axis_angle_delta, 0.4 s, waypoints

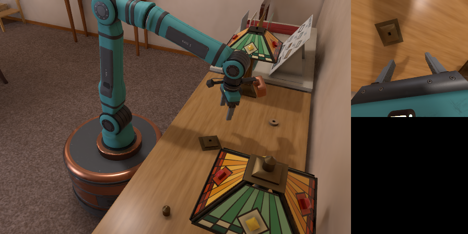R 613 189 136, -9 5 -99, -78 62 11, 79. Base. Camera 1061 -620 809, -53 58 -62, 74 68 1

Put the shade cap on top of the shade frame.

position: -0.6 -8.2 -7.2; rotation: -0.53 -0.85 -0.04 6.1; gripper: 7.9
base: 0.0 0.0 0.0
